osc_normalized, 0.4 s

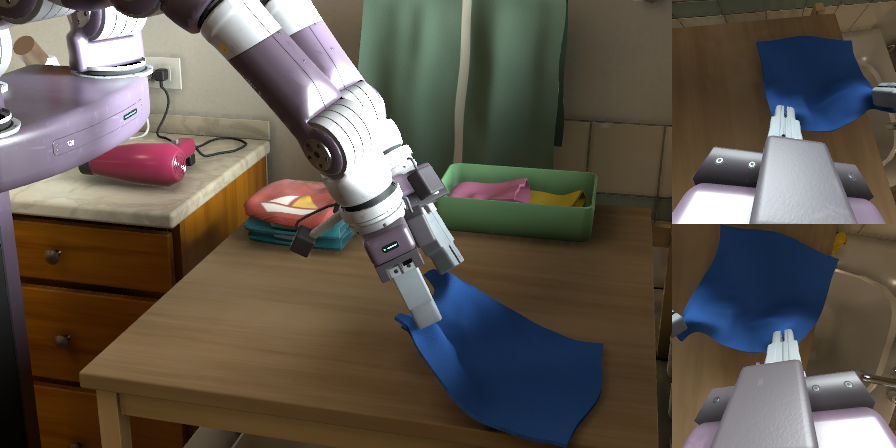R 664 -238 914, 40 14 -91, 35 -94 1, 4. L 661 -78 913, 61 -24 -76, -36 -93 0, 2. Base. Camera 850 -1221 1383, -26 90 -34, 96 28 -1

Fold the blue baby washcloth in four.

[-0.221, 0.204, 0.234, -0.029, 0.072, 0.017, 0.97, -0.227, 0.242, 0.232, 0.036, 0.095, -0.020, 1.00, 0.000, 0.000, 0.000]
